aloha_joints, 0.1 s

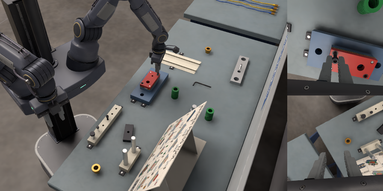R joints -16 19 -5 89 -18 77 17, 459 -197 349, 0 0 -100, 2 100 0, 35. L joints -3 34 -56 116 26 31 144, 314 436 109, -1 0 -100, 50 -87 -1, 12. Torso joints 584. Base. Camera 1139 -385 1165, -51 44 -74, 66 75 0
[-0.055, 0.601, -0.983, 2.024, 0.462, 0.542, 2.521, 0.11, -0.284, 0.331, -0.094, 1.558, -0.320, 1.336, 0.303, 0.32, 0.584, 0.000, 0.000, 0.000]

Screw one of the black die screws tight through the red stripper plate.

[0.001, 0.631, -0.927, 2.024, 0.500, 0.500, 2.490, 0.00, -0.284, 0.331, -0.094, 1.558, -0.320, 1.336, 0.303, 0.32, 0.584, 0.000, 0.000, 0.000]
